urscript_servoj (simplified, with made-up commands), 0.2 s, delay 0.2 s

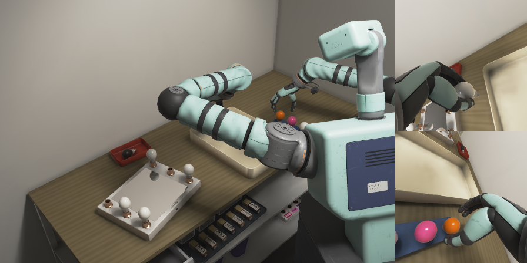R joints 96 33 -59 65 110 -70 -11, 678 21 94, 0 0 -100, 26 97 0, 53, tips 13 7 105, 18 72 106, 3 72 105. L joints 109 86 -82 120 107 -121 158, 569 331 181, 0 0 -100, -52 -85 0, 29, tips 12 -18 104, 17 -60 105, 3 -60 105. Torso joints 52. Base. Camera -622 551 995, 80 -11 -59, -17 -99 -4
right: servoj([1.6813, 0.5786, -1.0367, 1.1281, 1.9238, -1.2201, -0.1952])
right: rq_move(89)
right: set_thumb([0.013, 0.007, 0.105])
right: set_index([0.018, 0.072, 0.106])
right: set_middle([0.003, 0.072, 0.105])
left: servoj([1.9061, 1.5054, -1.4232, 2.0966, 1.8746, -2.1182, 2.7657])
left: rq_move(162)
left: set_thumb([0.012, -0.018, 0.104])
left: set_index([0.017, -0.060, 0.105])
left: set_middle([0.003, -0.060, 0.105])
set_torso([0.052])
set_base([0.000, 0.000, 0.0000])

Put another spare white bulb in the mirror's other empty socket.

right: servoj([1.6018, 0.8325, -1.0390, 1.5844, 1.8735, -1.2042, 0.0296])
right: rq_move(85)
right: set_thumb([0.013, 0.006, 0.105])
right: set_index([0.018, 0.072, 0.105])
left: servoj([1.9058, 1.5058, -1.4227, 2.0957, 1.8739, -2.1174, 2.7644])
left: rq_move(209)
left: set_thumb([0.013, -0.030, 0.102])
left: set_index([0.017, -0.051, 0.103])
left: set_middle([0.003, -0.057, 0.104])
set_base([0.000, 0.000, 0.0001])
